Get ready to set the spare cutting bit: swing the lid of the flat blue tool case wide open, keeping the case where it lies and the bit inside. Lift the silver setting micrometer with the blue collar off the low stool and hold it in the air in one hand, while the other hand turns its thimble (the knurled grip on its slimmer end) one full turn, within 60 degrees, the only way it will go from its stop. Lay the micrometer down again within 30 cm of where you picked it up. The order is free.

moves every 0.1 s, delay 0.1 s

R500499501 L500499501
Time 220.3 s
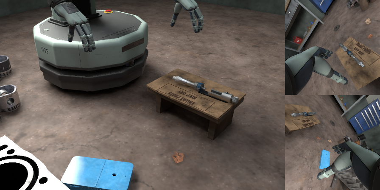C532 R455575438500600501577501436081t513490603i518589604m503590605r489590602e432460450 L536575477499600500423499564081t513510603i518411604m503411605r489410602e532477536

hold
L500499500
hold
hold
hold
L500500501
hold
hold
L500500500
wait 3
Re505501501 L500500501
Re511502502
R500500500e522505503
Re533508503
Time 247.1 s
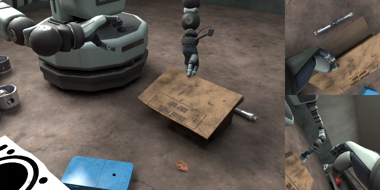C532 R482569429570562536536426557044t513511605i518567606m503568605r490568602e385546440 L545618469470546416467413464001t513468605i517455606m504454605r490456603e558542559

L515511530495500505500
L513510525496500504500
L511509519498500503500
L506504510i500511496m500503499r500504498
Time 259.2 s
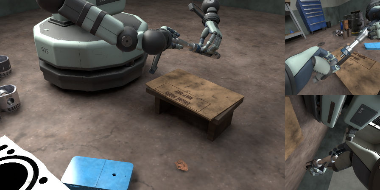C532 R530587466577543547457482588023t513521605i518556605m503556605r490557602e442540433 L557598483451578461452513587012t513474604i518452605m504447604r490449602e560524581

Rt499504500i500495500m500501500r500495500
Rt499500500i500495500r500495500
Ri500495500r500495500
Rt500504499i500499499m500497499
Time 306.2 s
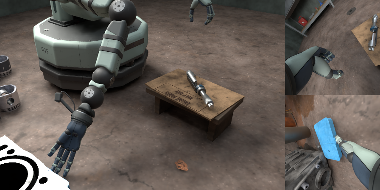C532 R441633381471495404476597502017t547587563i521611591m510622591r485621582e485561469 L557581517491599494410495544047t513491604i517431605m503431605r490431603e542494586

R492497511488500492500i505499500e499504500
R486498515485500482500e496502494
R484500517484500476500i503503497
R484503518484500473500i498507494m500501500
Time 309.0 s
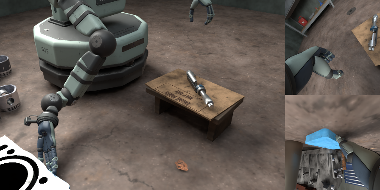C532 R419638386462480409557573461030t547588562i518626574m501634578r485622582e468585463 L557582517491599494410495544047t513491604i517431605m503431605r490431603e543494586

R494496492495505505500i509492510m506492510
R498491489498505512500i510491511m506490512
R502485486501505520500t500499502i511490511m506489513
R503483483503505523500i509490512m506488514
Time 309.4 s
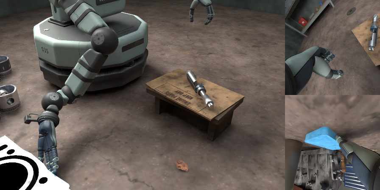C532 R421637386464481408551578464029t547588562i519626574m502634579r485622582e469583463 L557582517491599494410495544047t513491604i517431605m503431605r490431603e543494586

R502483483502506523500i509489513m506487514
R498485485498506517500t500498502i509488513
Rt501498503i508486515
Rt500499500i507485517m506484516
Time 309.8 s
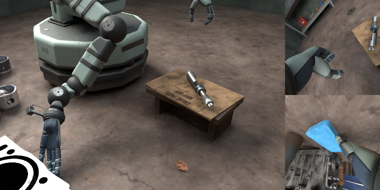C532 R425634383467485407535590473031t547587563i524626573m503633580r485622582e477573464 L557582517492599494410495544047t513491604i517431605m503431605r490431603e542494586

Rt500501499i506484517m506483517
R490491488493504508500i506483517
R493487484495504514500i505481519m505482517
R496482479498504521500i504479520m505482517
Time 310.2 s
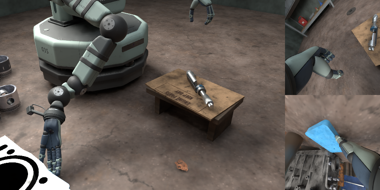C532 R426634383468486406534590475029t547587563i524625575m504632581r485622582e477572464 L557582517492599494410495544047t513491604i517431605m503431605r490431603e542494586

R497480476499504524500m505482518
R496479475498505524500i504478521m506481518
R493481477495505519500i503477522
R489483480491504513500i503476523m508480519
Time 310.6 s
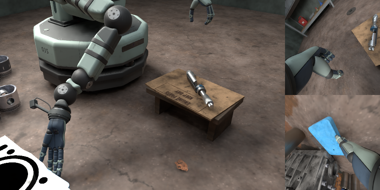C532 R430632380471492405514598487030t547587562i524626573m502633581r485622582e481565466 L557582517492599494410495544047t513491604i517431605m503431605r490431603e542494586

Ri503475524m508479520
Ri503474524m508478520
R487484482489503511500i502473525m509477521
R493484481492503517500m509478520
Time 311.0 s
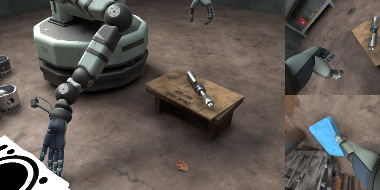C532 R430632380470493405514598488029t547587562i524626574m502632581r485622582e481564466 L557582517492599494410495544047t513491604i517431605m503431605r490431603e542494586

R498484480494502522500i502472525
R498486483492502519500m510477520
R495488488i501471524m510477520
R493491493487502507500m510477519
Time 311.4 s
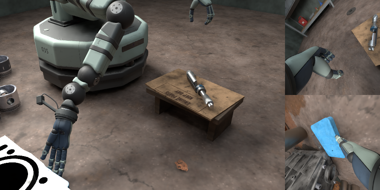C532 R433632380471495404501600494026t547587562i525623579m502629585r485622582e483562467 L557582517492599494410495544047t513491604i517431605m503431605r490431603e542494586

R491493496485502502500i500473520
R489495499484502498500i499474517m509482513
R489497501484502496500i499475515 L500499500
R489498502484502495500m508488508
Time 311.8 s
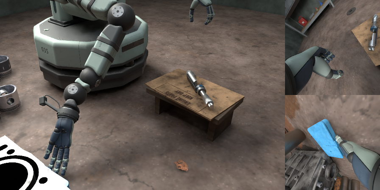C532 R433633384468490406510598486016t547587562i526612589m505620595r485622582e484565469 L557582517492599494410495544047t513491604i517431605m503431605r490431603e542494586

R489499502485501495500i499482510m506491506
R491498502488501496500i499486507m506495503
R493496501491501499500i499490505m505497501e495511499
R497495503493502502500i499494503m505501498e497504497
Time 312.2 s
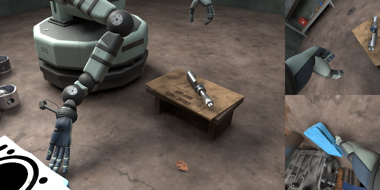C532 R431635387466483408522594475009t547587562i525604595m509614599r485622582e482571471 L557581517492599494410495544047t513491604i517431605m503431605r490431603e542494586

R501493506495503503500i499497502m504501498e501496499
R506489511i499501500m500505497e505489501
R510487514i499509495m495510492e507484502 L499500500
R506491510i499515490m493512490
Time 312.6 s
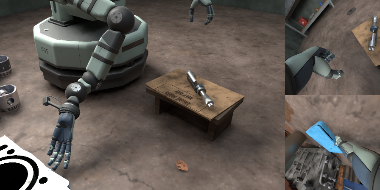C532 R433630392464478409519593470012t547587562i523603596m510620595r485622582e484566471 L557582516491599494410495544047t513491604i517431605m503431605r490431603e542494586

R503497503i499513490m493509491 L500499501
R501500500i500510491m496505495 L500499500
Ri500506494
R499499500i500505495
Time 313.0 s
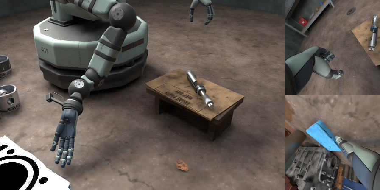C532 R434630393464478409519593469023t547587562i522617585m504629586r485622582e484565471 L557581517492599494410495544047t513491604i517431605m503431605r490431603e542494586

Rt510493503i499501499m500499501
Rt525469515i498497502m500496502r501498501 L500500501
Rt519439528i497495504m499489505r502495504
Rt491415533i496493506m499485504r503494504
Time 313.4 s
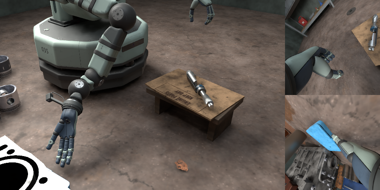C532 R434630393464477409519593469045t568562575i521617585m504624589r486619583e484565471 L557582517491599494410495544047t513491604i517431605m503431605r490431603e542494586

Rt451411518i497494505m500490502r503494503
Rt447438503i498495503m500496499
Rt463465492m500497499r501497501
Rt483485491r501497501
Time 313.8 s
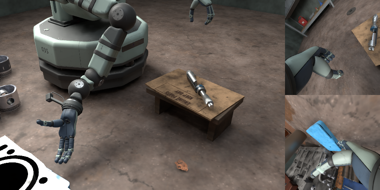C532 R434630393464477409519593469081t519476596i518610590m503613591r489613587e484565471 L557582517491599494410495544047t513491604i517431605m503431605r490431603e542494586

hold
R500499500500501499500t497498497i500499501m500498501r500498501
R501496500499505493500i500500501m500500501r500497503e498486489
R501491499498511485500t499503502i500498502m500499501e497473482
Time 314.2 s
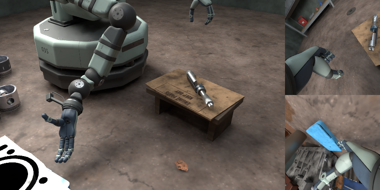C532 R434630393462478410520593469081t513470590i517610590m503610591r489610588e484565471 L557582517491599494410495544047t513491604i517431605m503431605r490431603e542494586

R502488496497517477500t500502502m500498502r500499501e497467483
R502488494497521471500t500501501m500499501r500499501e495464483
R501490493496523469500t500498499e491465481
R500492493495524468500t500499499i500499501m500499500e489468483
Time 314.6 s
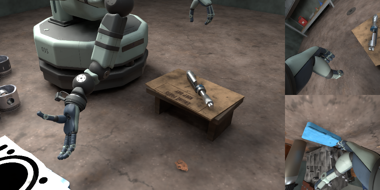C532 R434626391434494425542579456081t513472592i517608591m503609592r489608590e483551463 L557582517491599494410495544047t513491604i517431605m503431605r490431603e542494586

R499494491494524468500t500502502i500497502m500498501e487473484
R498496490493524468500t500506504i500496503m500497501e482475481
R497497490493523468500t499500500i501500500m500501500
R497498490493523468500t500499499i500501499m500500501
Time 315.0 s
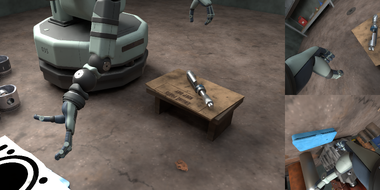C532 R433625389416525453553549431081t513474594i517605594m503607593r490608591e477538455 L557582517492599494410495544047t513491604i517431605m503431605r490431603e542494586

R496501489493524468500
R495503489493525468500m500499500
R493504488492525468500
R493505488491525468500
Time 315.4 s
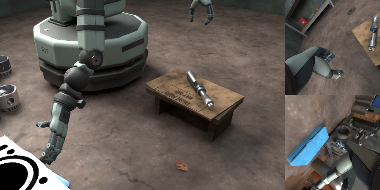C532 R431627385424562478539516409081t513472592i517606592m503607594r490608591e465530446 L557582517492599494410495544047t513491604i517431605m503431605r490431603e542494586

R493507489492525469500
R492509488492525468500
R491510488492525468500
R491511489492525468500
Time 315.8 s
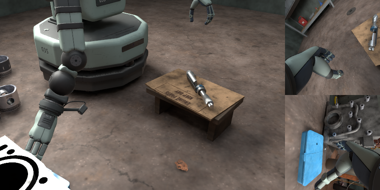C532 R429632380456590492503493400081t513472592i517607592m503607593r490608591e449527438 L557582517492599494410495544047t513491604i517431605m503431605r490431603e542494586

R491512489492525469500
R490513489493526469500
R492511490494522473500
R494509492495517479500
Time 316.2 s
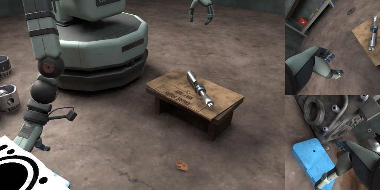C532 R426638375499600490461491408081t513472592i517607592m503607593r490608591e431530433 L557582517492599494410495544047t513491604i517431605m503431605r490431603e542494586

R496505495497510487500
R498501498499504495500
hold
hold
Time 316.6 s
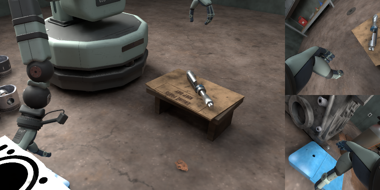C532 R425640373513598486448495415081t513472592i517607592m503607593r490608591e423533431 L557582517492599494410495544047t513491604i517431605m503431605r490431603e542494586

R499506502
R499513503499500501500
R500519502499501501500
R500520502
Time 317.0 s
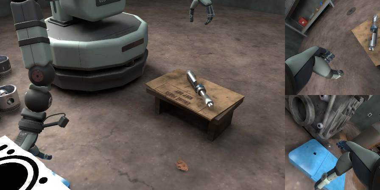C532 R425644374512598485448494415081t513472592i517607592m503607593r490608591e424535431 L557582517492599494410495544047t513491604i517431605m503431605r490431603e542494586

R499519502
R500516501499500500500
R500511500
R501507500
